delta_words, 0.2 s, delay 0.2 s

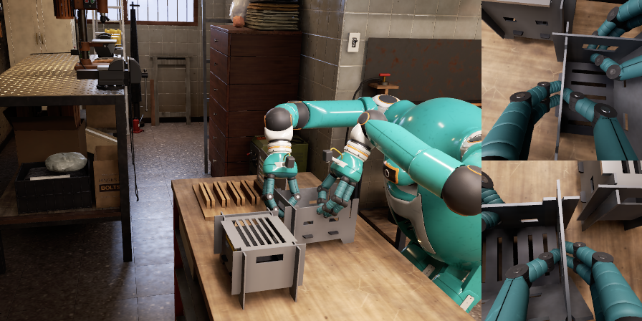R 119 494 1058, 5 88 -47, -96 -9 -28, 0, tips 0 -8 144, 12 6 146, -12 6 146. L 216 468 1030, -46 86 -23, -37 5 93, 0, tips 0 8 144, 12 -6 146, -12 -6 146. Base. Camera 571, 1 32 95, 100 -3 0

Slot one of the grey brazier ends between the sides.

R right 0 tipaway 0 open 2t500496500i500503501m500503501 L right 0 open 1t500502500i500497501m500497500 B500500500
